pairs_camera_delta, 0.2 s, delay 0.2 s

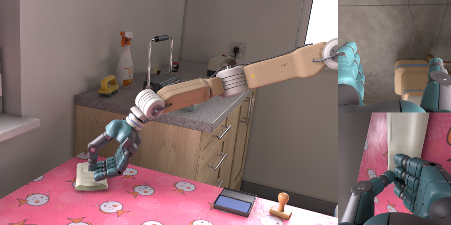R -230 175 1268, -64 76 11, 74 58 34, 0, tips 0 -12 180, 43 9 183, 14 9 183, -14 9 183, -43 9 183. L 731 489 706, -9 95 29, -93 -19 33, 156, tips 0 97 180, 43 -93 183, 14 -93 183, -14 -93 183, -43 -93 183. Camera 1363, 9 -95 -29

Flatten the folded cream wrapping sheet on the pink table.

R: position x=-2 y=-26 z=-9 rotation rx=+1.4 ry=+2.1 rz=-6.9 grip=+13 thumb thumb_x=+0 thumb_y=-9 thumb_z=+0 index index_x=+0 index_y=+9 index_z=+0 middle middle_x=+0 middle_y=+9 middle_z=+0 ring ring_x=+0 ring_y=+9 ring_z=+0 little little_x=+0 little_y=+9 little_z=+0 | L: position x=+0 y=+1 z=+0 rotation rx=+0.1 ry=+0.0 rz=+0.0
